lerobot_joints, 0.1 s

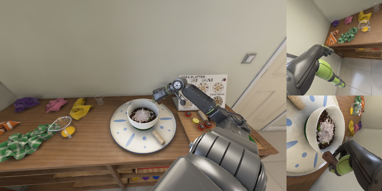R joints -13 64 28 109 78 -69 -80, 434 -483 170, 52 -41 -75, 37 90 -24, 16, tips 15 25 124, 15 67 125, 6 44 69, -10 41 61, -22 40 55. L joints 49 113 -5 108 114 -90 15, 291 439 469, 0 0 -100, -100 0 0, 96, tips 15 12 123, 21 -106 124, 4 -106 125, -13 -107 122, -28 -104 102. Torso joints 461. Base. Head -40 37. Camera 87 -56 614, 61 -51 -60, -64 -77 0
{"right_j1.pos": -12.5, "right_j2.pos": 63.7, "right_j3.pos": 28.0, "right_j4.pos": 109.0, "right_j5.pos": 77.9, "right_j6.pos": -69.3, "right_j7.pos": -79.9, "right_grip.pos": 16, "right_thumb_x.pos": 15.3, "right_thumb_y.pos": 24.7, "right_thumb_z.pos": 124.0, "right_index_x.pos": 15.2, "right_index_y.pos": 67.4, "right_index_z.pos": 125.1, "right_middle_x.pos": 6.4, "right_middle_y.pos": 43.7, "right_middle_z.pos": 68.8, "right_ring_x.pos": -9.6, "right_ring_y.pos": 40.8, "right_ring_z.pos": 60.9, "right_little_x.pos": -21.5, "right_little_y.pos": 40.4, "right_little_z.pos": 55.1, "left_j1.pos": 49.0, "left_j2.pos": 112.9, "left_j3.pos": -5.1, "left_j4.pos": 108.4, "left_j5.pos": 113.7, "left_j6.pos": -89.9, "left_j7.pos": 15.0, "left_grip.pos": 100, "left_thumb_x.pos": 15.0, "left_thumb_y.pos": 12.0, "left_thumb_z.pos": 123.1, "left_index_x.pos": 21.1, "left_index_y.pos": -105.7, "left_index_z.pos": 124.2, "left_middle_x.pos": 4.0, "left_middle_y.pos": -106.2, "left_middle_z.pos": 125.3, "left_ring_x.pos": -12.6, "left_ring_y.pos": -106.9, "left_ring_z.pos": 121.5, "left_little_x.pos": -28.1, "left_little_y.pos": -104.4, "left_little_z.pos": 102.2, "t1.pos": 461.2, "forward.pos": 0.0, "left.pos": 0.0, "turn_left.pos": 0.0, "pan.pos": -40.0, "tilt.pos": 37.2}

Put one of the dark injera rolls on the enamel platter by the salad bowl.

{"right_j1.pos": 2.7, "right_j2.pos": 68.9, "right_j3.pos": 9.4, "right_j4.pos": 102.0, "right_j5.pos": 81.7, "right_j6.pos": -65.0, "right_j7.pos": -79.5, "right_grip.pos": 1, "right_thumb_x.pos": 15.8, "right_thumb_y.pos": 29.0, "right_thumb_z.pos": 123.7, "right_index_x.pos": 16.0, "right_index_y.pos": 63.1, "right_index_z.pos": 124.7, "right_middle_x.pos": 6.3, "right_middle_y.pos": 43.7, "right_middle_z.pos": 69.1, "right_ring_x.pos": -9.7, "right_ring_y.pos": 40.5, "right_ring_z.pos": 61.1, "right_little_x.pos": -21.3, "right_little_y.pos": 40.3, "right_little_z.pos": 54.9, "left_j1.pos": 48.8, "left_j2.pos": 112.9, "left_j3.pos": -5.0, "left_j4.pos": 108.3, "left_j5.pos": 113.7, "left_j6.pos": -90.0, "left_j7.pos": 14.9, "left_grip.pos": 100, "left_thumb_x.pos": 15.0, "left_thumb_y.pos": 12.0, "left_thumb_z.pos": 123.1, "left_index_x.pos": 21.1, "left_index_y.pos": -105.7, "left_index_z.pos": 124.2, "left_middle_x.pos": 4.0, "left_middle_y.pos": -106.2, "left_middle_z.pos": 125.3, "left_ring_x.pos": -12.6, "left_ring_y.pos": -106.9, "left_ring_z.pos": 121.5, "left_little_x.pos": -28.2, "left_little_y.pos": -104.4, "left_little_z.pos": 102.2, "t1.pos": 460.7, "forward.pos": 0.1, "left.pos": 0.2, "turn_left.pos": 0.0, "pan.pos": -39.9, "tilt.pos": 37.2}
